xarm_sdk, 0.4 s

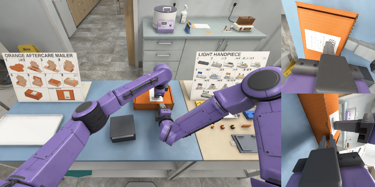R 528 -118 64, 93 -1 -37, 37 0 93, 12. L 593 -95 82, 22 -1 -98, -98 2 -22, 0. Base. Head 0 49. Camera 127 0 630, 66 0 -75, 0 -100 0
right.set_servo_cartesian([527.9, -118.1, 64.4, 111.9, 0.0, 89.6])
right.set_gripper_position(112)
left.set_servo_cartesian([592.7, -95.2, 81.8, -167.5, -0.1, -91.0])
left.set_gripper_position(0)
base.move(0.0, 0.0, 0.0)
head.move(0.1, 48.7)

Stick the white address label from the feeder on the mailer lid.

right.set_servo_cartesian([530.4, -118.4, 63.0, 112.1, 0.0, 89.5])
right.set_gripper_position(111)
left.set_servo_cartesian([570.8, -95.6, 76.4, -174.1, -0.3, -90.9])
left.set_gripper_position(1)
